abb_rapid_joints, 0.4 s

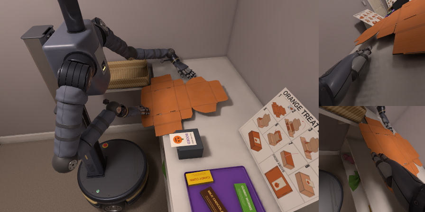R joints -20 32 -50 135 -7 -58 16, 226 -34 771, 5 5 -100, 72 69 7, 30, tips 55 103 75, 27 143 97, 5 154 101, -17 145 97, -39 121 88. L joints 27 34 -7 51 95 -71 -89, 580 355 765, 20 -32 -93, -51 77 -38, 28, tips 55 -104 74, 26 -141 100, 4 -153 102, -18 -145 98, -39 -121 88. Torso joints 709. Base. Camera 344 -847 1602, 3 74 -67, 100 -7 -3
T_ROB_R: MoveAbsJ [-19.9,32.2,-50.1,135.1,-7.1,-58.1,16.0], vmax, fine, tool0;
T_ROB_R: g_MoveTo 30.2;
T_ROB_R: Set_thumb [55.4,103.4,74.9];
T_ROB_R: Set_index [27.3,143.0,96.7];
T_ROB_R: Set_middle [4.5,154.2,101.1];
T_ROB_R: Set_ring [-17.3,144.6,97.2];
T_ROB_R: Set_little [-39.3,121.2,87.6];
T_ROB_L: MoveAbsJ [27.0,34.4,-7.4,50.7,95.1,-70.5,-89.2], vmax, fine, tool0;
T_ROB_L: g_MoveTo 28.5;
T_ROB_L: Set_thumb [55.3,-103.8,74.1];
T_ROB_L: Set_index [26.2,-141.1,100.0];
T_ROB_L: Set_middle [4.2,-153.5,101.6];
T_ROB_L: Set_ring [-18.0,-144.9,97.6];
T_ROB_L: Set_little [-39.4,-121.0,87.8];
Set_torso [709.1];
Set_base [0.0,0.0,0.0];

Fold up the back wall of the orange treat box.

T_ROB_R: MoveAbsJ [-19.8,32.0,-50.2,135.1,-6.9,-58.5,15.9], vmax, fine, tool0;
T_ROB_R: g_MoveTo 29.5;
T_ROB_R: Set_thumb [55.3,103.4,74.1];
T_ROB_R: Set_index [27.2,142.6,97.3];
T_ROB_R: Set_middle [4.9,153.0,101.9];
T_ROB_R: Set_ring [-17.2,144.7,97.1];
T_ROB_R: Set_little [-39.7,122.3,85.1];
T_ROB_L: MoveAbsJ [29.9,28.5,-10.6,49.4,93.5,-72.0,-91.3], vmax, fine, tool0;
T_ROB_L: g_MoveTo 28.3;
T_ROB_L: Set_thumb [55.3,-103.8,74.2];
T_ROB_L: Set_index [26.8,-143.0,97.6];
T_ROB_L: Set_middle [4.0,-152.9,101.7];
T_ROB_L: Set_ring [-18.0,-145.0,97.4];
T_ROB_L: Set_little [-39.7,-122.2,85.1];
Set_base [0.2,0.0,0.0];
